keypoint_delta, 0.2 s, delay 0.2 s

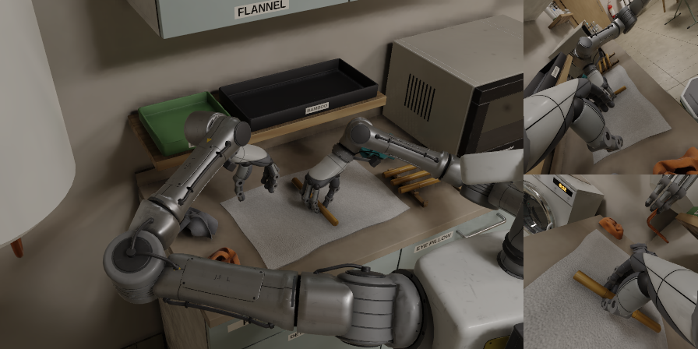R 156 974 1138, -6 100 -3, -87 -7 -48, 16, tips 16 34 133, 25 66 135, 7 67 135, -11 67 131. L -20 813 1003, 0 100 0, -85 0 -53, 60, tips 12 -13 134, 25 -89 135, 6 -89 135, -11 -89 131. Base. Camera 996, 0 61 80, 100 1 0

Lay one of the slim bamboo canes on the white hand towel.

R500500500504501502496500498t500498500i500503500m500503500r500503500 L500500500496500498504500503t500500500i500500500m500500500r500500500
